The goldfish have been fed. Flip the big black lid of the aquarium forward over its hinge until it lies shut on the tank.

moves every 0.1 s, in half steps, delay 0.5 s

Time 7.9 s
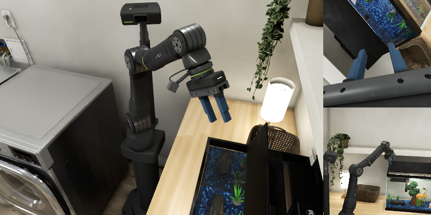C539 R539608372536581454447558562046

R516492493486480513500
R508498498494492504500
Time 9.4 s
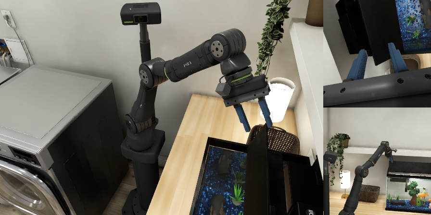C539 R563611364536579450420553527046

R443504518506498502500
R445508518506498502484
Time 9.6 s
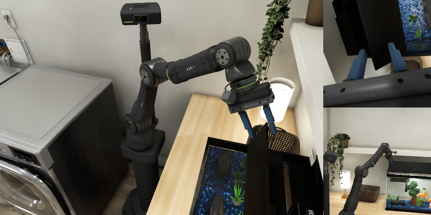C539 R566615363536579450420553527046

R447520518504498500500
R447526520504498500500
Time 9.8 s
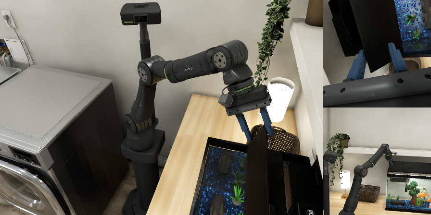C539 R563616364536579451420553527047

R459540516506496502500
R468552509508496502500
